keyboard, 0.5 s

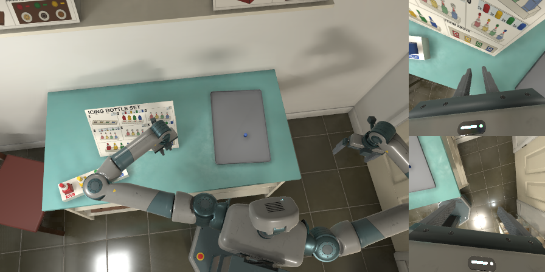R 671 1339 439, 0 100 0, 96 0 -27, 128. L -159 1522 517, -1 100 0, 78 1 62, 32. Base. Camera 1659, 2 93 36, 100 -2 0

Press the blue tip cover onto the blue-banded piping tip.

L> d135 f20 w44 e1
